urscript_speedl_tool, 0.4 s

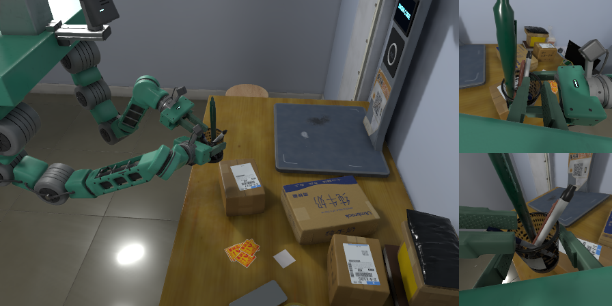R -56 725 932, 52 31 80, 84 0 -54, 75. L -79 678 914, 80 36 -48, -54 5 -84, 22. Base. Camera 963, 0 64 77, 100 0 0

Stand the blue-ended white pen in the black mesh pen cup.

speedl(in_tool([0.000, 0.000, 0.000, 0.00, 0.00, 0.00]), a=5) # right
rq_move(85) # right
speedl(in_tool([0.005, 0.000, -0.010, 0.00, 0.00, 0.00]), a=5) # left
rq_move(201) # left
set_base([0.000, 0.000, 0.000])
